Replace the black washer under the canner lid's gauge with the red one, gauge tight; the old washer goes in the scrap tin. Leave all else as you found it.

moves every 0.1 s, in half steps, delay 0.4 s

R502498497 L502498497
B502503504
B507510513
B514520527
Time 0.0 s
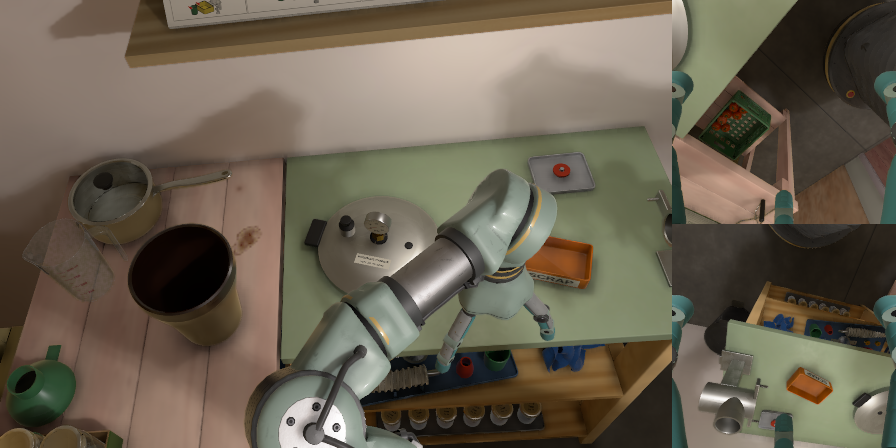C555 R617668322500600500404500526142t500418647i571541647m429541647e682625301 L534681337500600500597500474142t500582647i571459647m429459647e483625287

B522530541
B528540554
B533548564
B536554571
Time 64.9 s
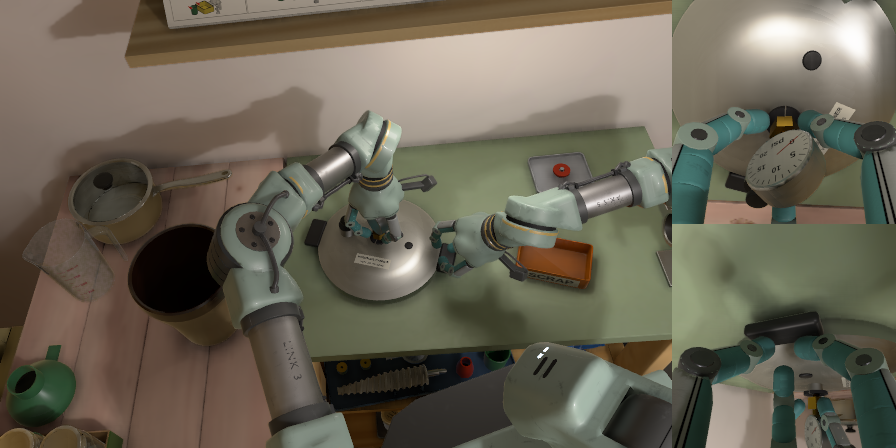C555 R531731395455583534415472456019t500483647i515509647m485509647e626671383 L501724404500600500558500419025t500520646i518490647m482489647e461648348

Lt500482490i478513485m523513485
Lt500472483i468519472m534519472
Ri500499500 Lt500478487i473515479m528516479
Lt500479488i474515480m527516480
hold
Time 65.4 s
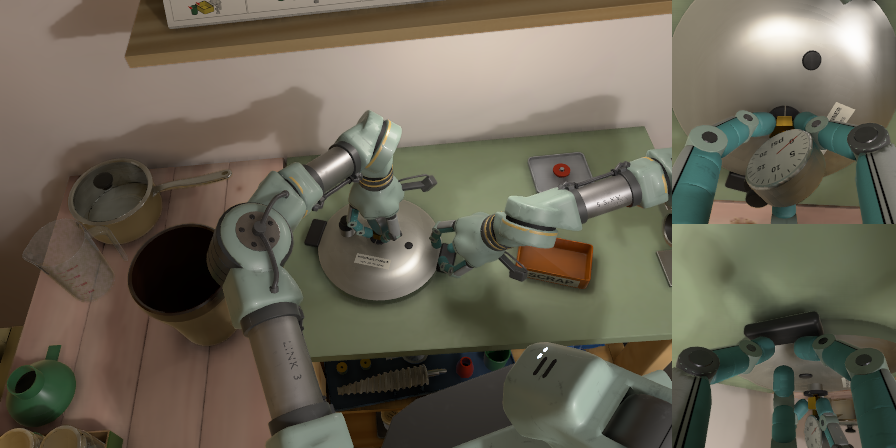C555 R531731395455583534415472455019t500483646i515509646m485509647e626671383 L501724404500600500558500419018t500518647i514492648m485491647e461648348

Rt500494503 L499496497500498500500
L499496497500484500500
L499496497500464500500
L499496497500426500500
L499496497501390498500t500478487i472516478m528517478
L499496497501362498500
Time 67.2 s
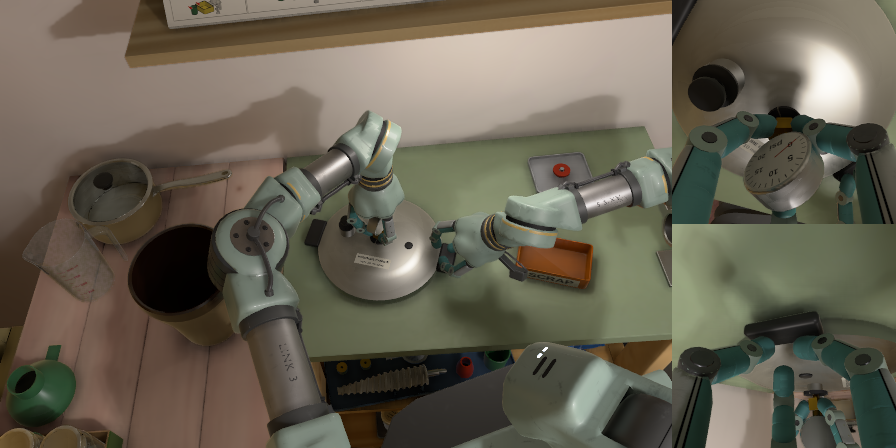C555 R531731395455583534415472456019t500483646i515508646m485509647e626671383 L500724404500600500539500592014t500515645i512492646m486492646e460652348

L501498498502338501500
L501496498502338501500
Rt500494502 L501496498502338501500
L501496498500338500500
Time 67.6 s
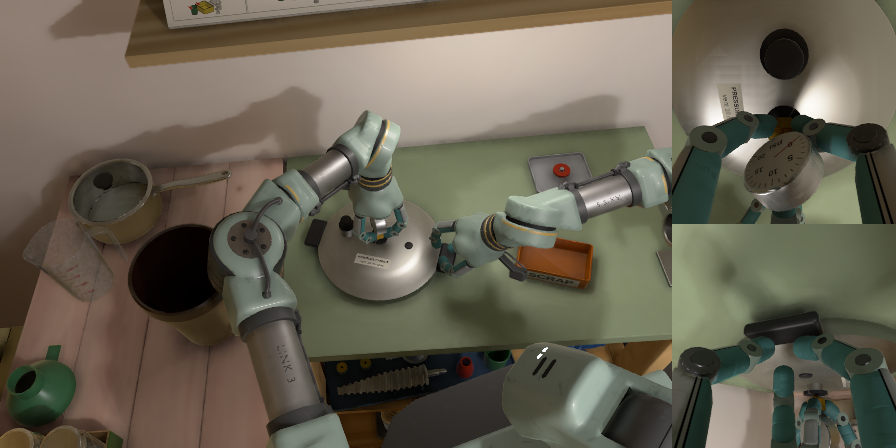C555 R531731395455583534415472456019t500483647i515508646m485509647e626671383 L500724404500600500467500594014t500515645i513492646m486492646e460653348

L501496498500338500500
L500496500500338500500
L500496500500340500500
Ri500501500 L500496500502340501500
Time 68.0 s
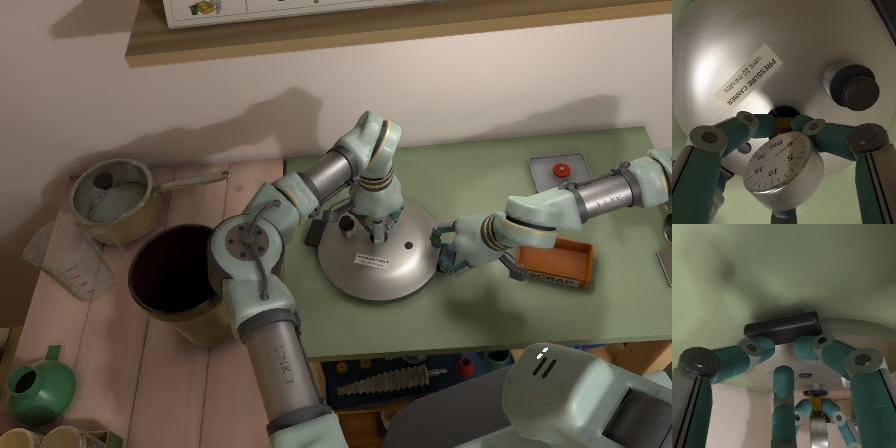C555 R531731395455583534415472456019t500483646i515508646m485509647e626671383 L500724404500600500408500539014t500515645i512493646m486492646e459655348

L500496500502346501500
L501496498502370501500
L500496500501402498500
L499496497501440498500
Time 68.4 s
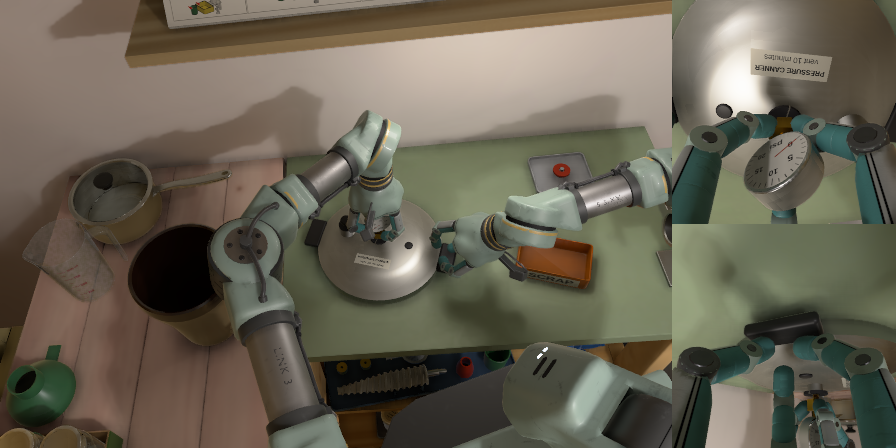C555 R531731395455583534415472456019t500483646i515508646m485509647e626671383 L501724404500600499409500458014t500515645i512493646m486492646e459657348

hold
Rt500493503
hold
hold
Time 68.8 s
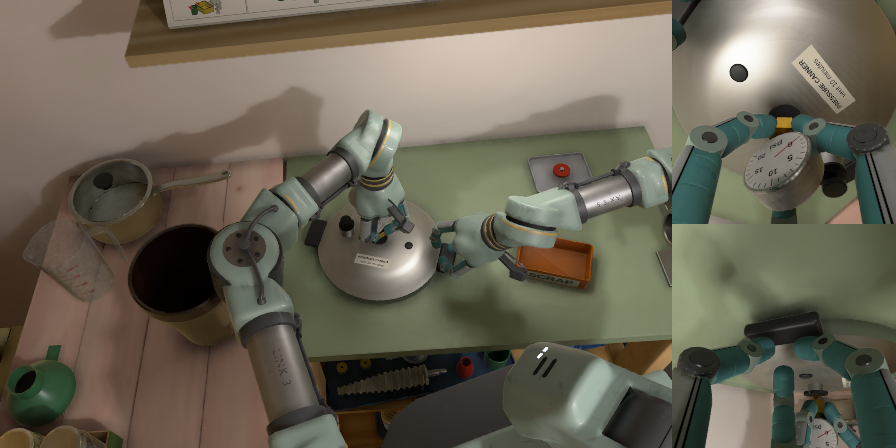C555 R531731395455583534415472456019t500483646i515509646m485509647e626671383 L501723404500600500454500411014t500515645i512493646m486492646e458659349

hold
L498496499t500475485i467519471m534520471
L498492499t500479488i471517476m530518476
L498484499t500481490i474515480m527516480
R501504498 L499476497t500483491i476514482m525515482
R501500498 L501464498500502500500t500484492i477513484m523514484
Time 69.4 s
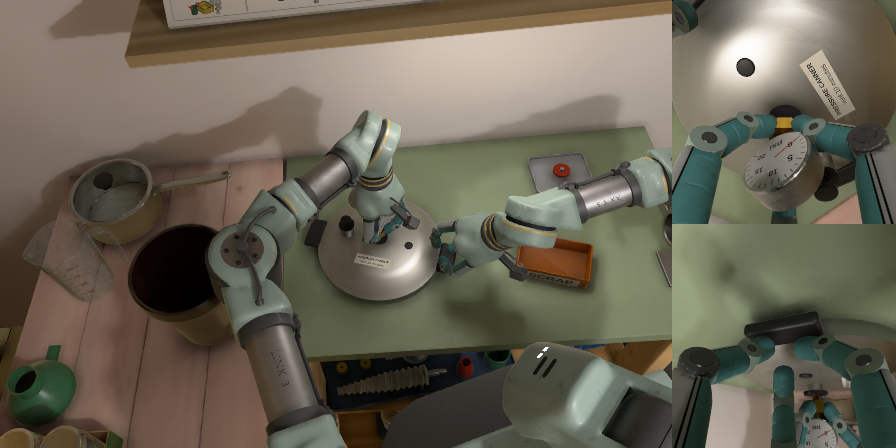C555 R531731395455583534415472456019t500483646i515509646m485509647e626671383 L501723404500600500462500408014t500515645i512492646m486492646e458659348

R499494497t500489502i504502500m496502500 L499454497500506500500t500485493i478512485m522513485
R499478497t500478502i511506500m489506500 L498446496500510500500t500485493i480512486m521512486
R496462500498502499500t500475501i512506500m488507500 L496444491500512500500t500485493i481512487m520511487
R486452503493506496500t500479500 L486450473500516500500t500486493i483512488m519510488
